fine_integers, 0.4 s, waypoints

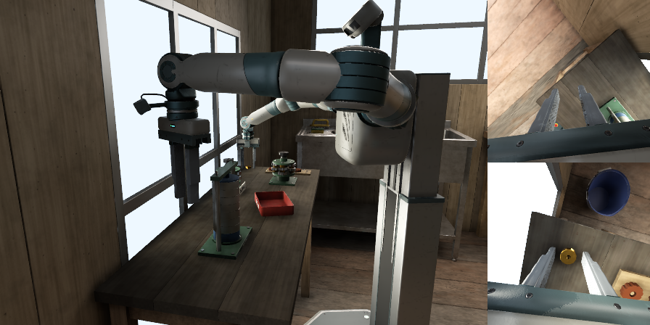R 420 -850 815, -1 0 -100, -99 15 1, 54. L 606 462 1079, 0 0 -100, 65 -76 0, 40. Base. Camera 500 1207 1323, -2 -97 -23, -100 3 -1
41971,-85042,81543,20447,-23814,-84,5443,60585,46191,107858,-29437,-10934,-3,3951,0,0,0

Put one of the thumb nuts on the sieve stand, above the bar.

42001,-85086,81513,20459,-23825,14,17,60590,46182,107857,-29448,-10936,17,3952,11,-1,-3
